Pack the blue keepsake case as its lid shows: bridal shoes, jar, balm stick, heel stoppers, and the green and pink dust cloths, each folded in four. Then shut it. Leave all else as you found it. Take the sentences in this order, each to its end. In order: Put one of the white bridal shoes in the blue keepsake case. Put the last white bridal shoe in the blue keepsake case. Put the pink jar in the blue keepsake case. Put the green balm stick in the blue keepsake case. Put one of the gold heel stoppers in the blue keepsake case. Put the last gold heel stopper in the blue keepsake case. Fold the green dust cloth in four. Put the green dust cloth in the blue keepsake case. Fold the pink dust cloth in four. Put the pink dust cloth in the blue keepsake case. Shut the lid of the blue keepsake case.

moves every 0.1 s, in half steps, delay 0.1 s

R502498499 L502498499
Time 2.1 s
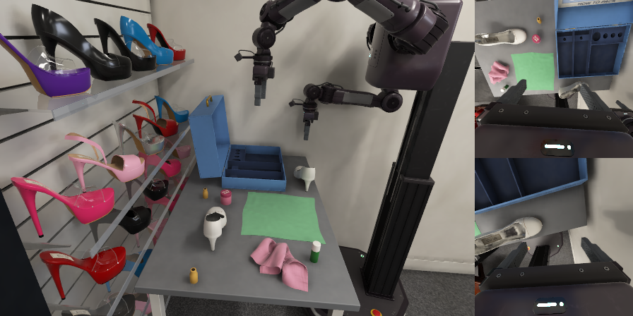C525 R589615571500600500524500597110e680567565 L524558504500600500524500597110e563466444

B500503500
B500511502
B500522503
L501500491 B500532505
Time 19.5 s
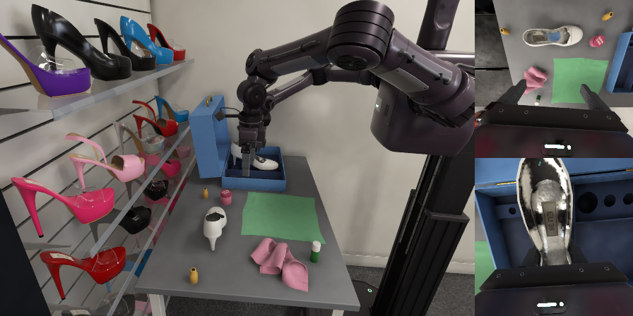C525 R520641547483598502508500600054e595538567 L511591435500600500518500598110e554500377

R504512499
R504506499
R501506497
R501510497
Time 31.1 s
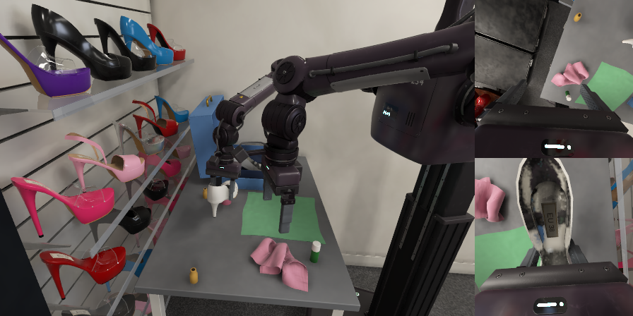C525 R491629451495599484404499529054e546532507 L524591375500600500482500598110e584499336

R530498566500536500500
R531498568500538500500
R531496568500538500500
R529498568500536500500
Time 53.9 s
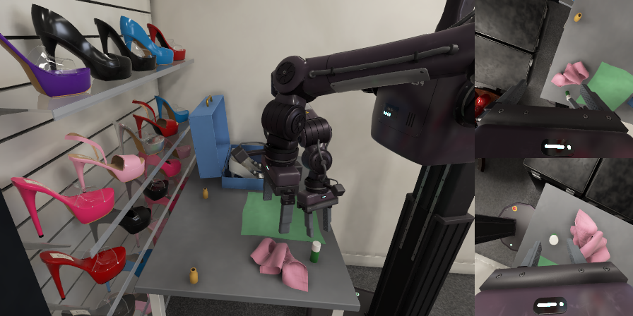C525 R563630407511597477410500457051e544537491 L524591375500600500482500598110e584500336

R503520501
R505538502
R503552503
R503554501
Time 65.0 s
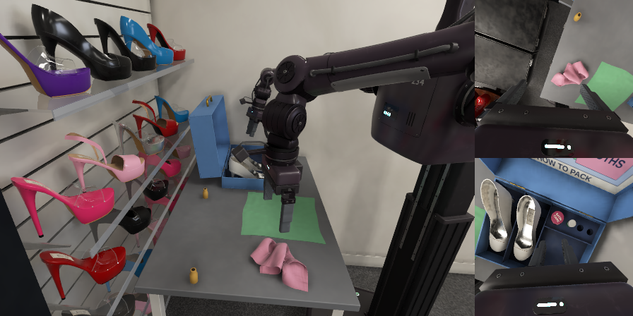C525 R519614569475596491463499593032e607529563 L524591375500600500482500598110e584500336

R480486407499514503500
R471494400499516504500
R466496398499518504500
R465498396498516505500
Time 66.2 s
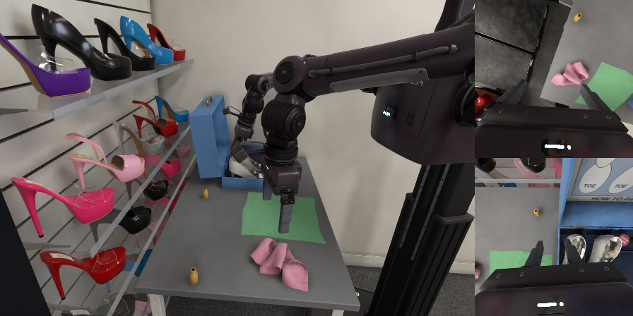C525 R497612505465594500499499600043e579531553 L524591375500600500482500598110e584500336

R448532438499510503500
R441546455499508503500e435514436
R436560470501506502500
R429566481501504502500
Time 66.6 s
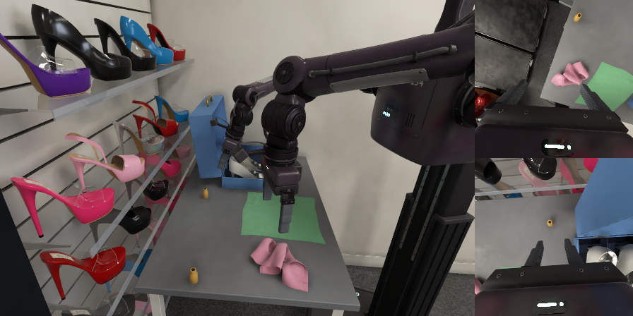C525 R484621493464593502506500600043e564534541 L524591375500600500482500598110e584500336

R438564488501502502500
R453550493
R471530497499500503500
R489510500
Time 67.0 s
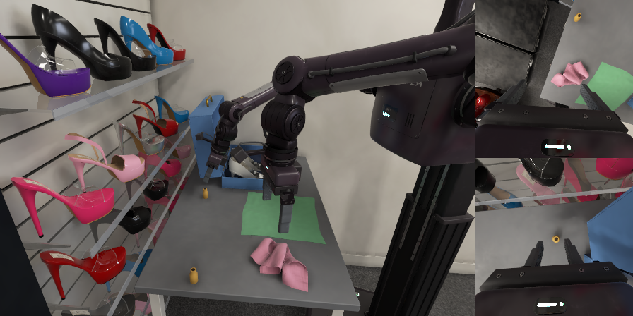C525 R472634490463593503508500600043e555540528 L524591375500600500482500598110e584500336

hold
hold
hold
hold
hold
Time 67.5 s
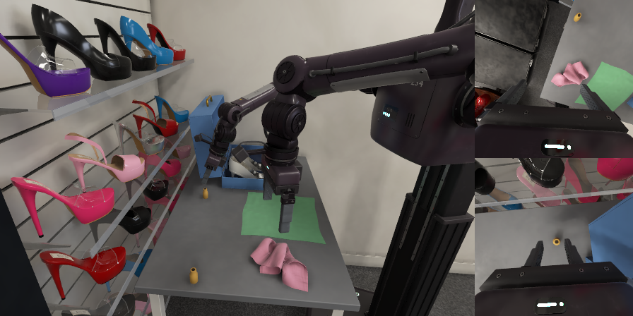C525 R471635490462593503508500600043e555542527 L524591375500600500482500598110e584500336

R503500501
hold
R503498501
hold
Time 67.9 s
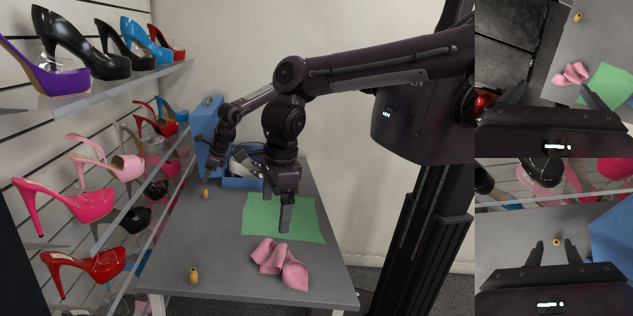C525 R471635490463593503508500600043e555542527 L524591375500600500482500598110e584500336

hold
R503514501
R502532506
R504548505
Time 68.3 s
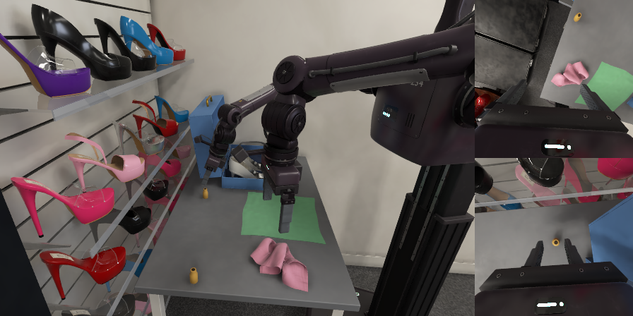C525 R471638491463593503508500600043e555542527 L524591375500600500482500598110e584500336

R503556503
R503544501
R503526501
R504510499
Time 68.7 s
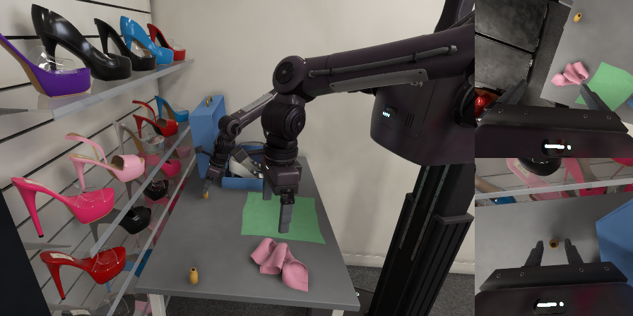C525 R470648492463593503508500600043e555548524 L524591375500600500482500598110e584500336

hold
hold
R503496501500502500460
R502498499500500500460
R502498499500500500460
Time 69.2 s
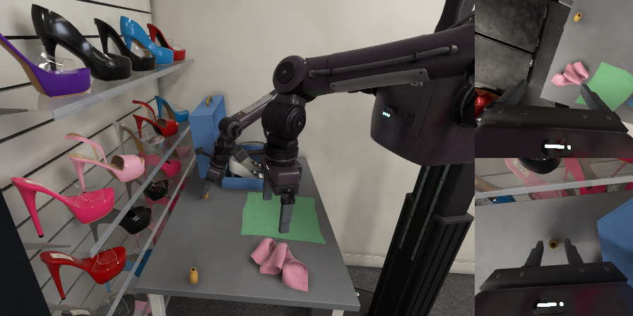C525 R471649492463593503508500600043e555549523 L524591375500600500482500598110e584500336

hold
hold
R504496499500500500466
hold
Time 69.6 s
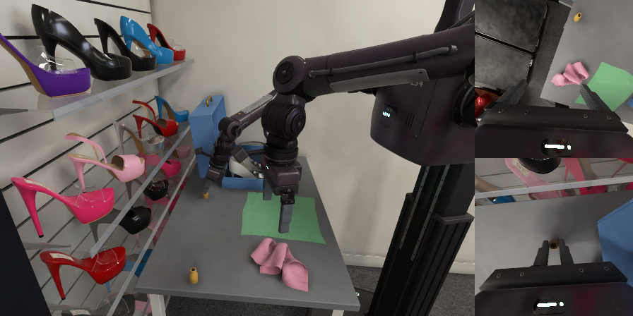C525 R470649492463593503508500600016e555549523 L524591375500600500482500598110e584500336

hold
hold
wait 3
R502480499e496490495
R504458501e498478505
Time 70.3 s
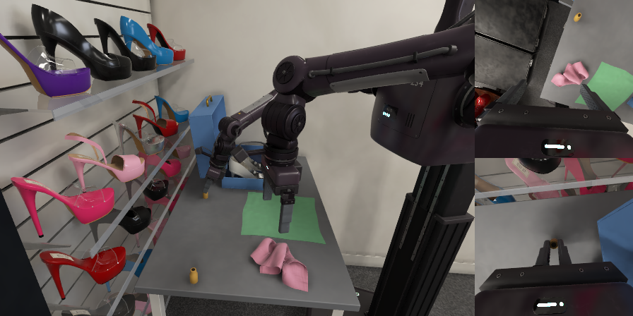C525 R471648492463593503508500600015e554549523 L524591375500600500482500598110e584500336

R507432502e502468516
R518418502e508464527
R541412507500502500500e519462542
R564418513502504499500e532464554
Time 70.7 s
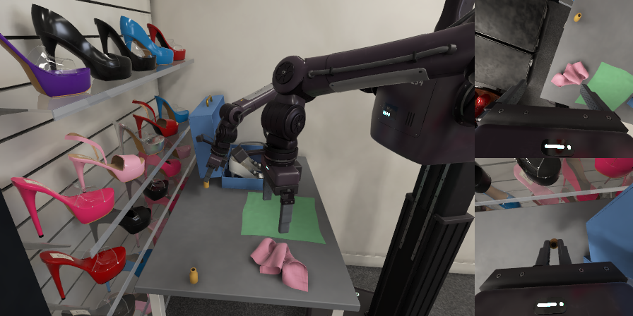C525 R473634492462593503508500600015e556542529 L524591375500600500482500598110e584500336

R574422518500506500500e538468554
R573428525500506500500
R567440538500508500500
R561454551499512498500
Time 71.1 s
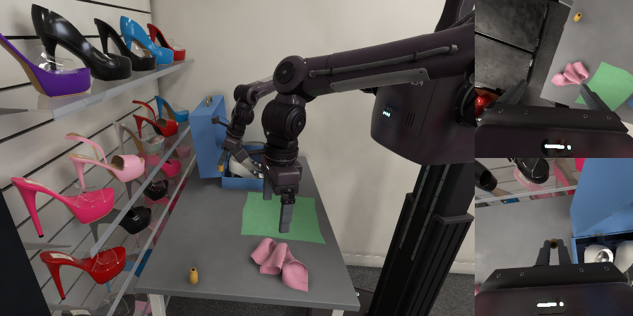C525 R488617497462592505513500599015e566534542 L524591375500600500482500598110e584500336

R552468568501516497500
R545480584502518499500
R541490596500520500500
R536496602500520500500
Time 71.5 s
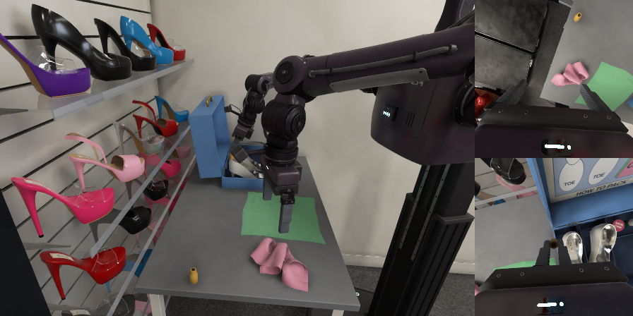C525 R499611513463593509525500597015e578532552 L524591375500600500482500598110e584500336

R535498604500522500500
R536498606500522500500
R535498604500522500500
R534498602502522499500
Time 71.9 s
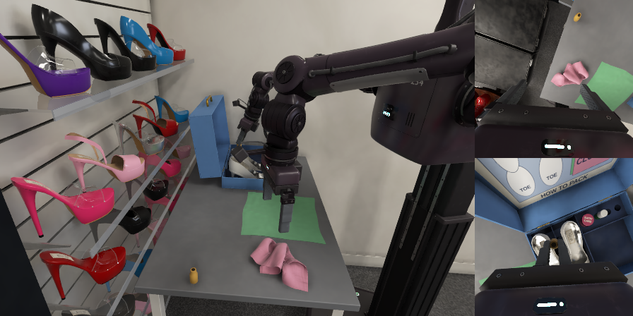C525 R506611537466593515540500592015e593531560 L524591376500600500482500598110e584500336

R535498604502522499500
R535498604500522500500
R537498604500522500500
R535498604501522502500
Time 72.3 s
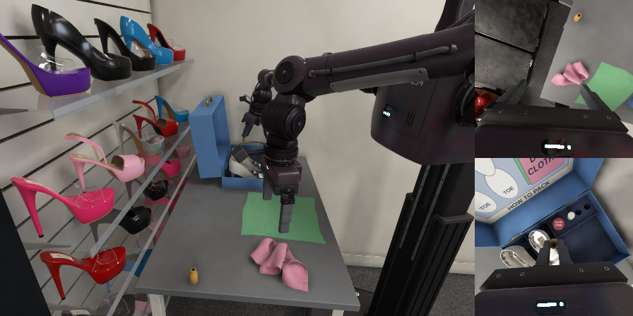C525 R513611560469593520555500584015e604530563 L524591375500600500482500598110e584500336

R534498602501522502500
R532500601502520499500
R520508593502518499500
R507520580500518500500
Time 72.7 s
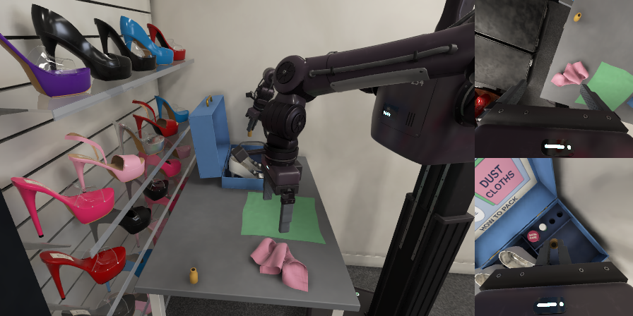C525 R520612583472593525567500574015e611528564 L524591375500600500482500598110e584500336

R487536566500514500500
R468550554501510502500
R450564539503508501500
R442570529502506499500e396528469
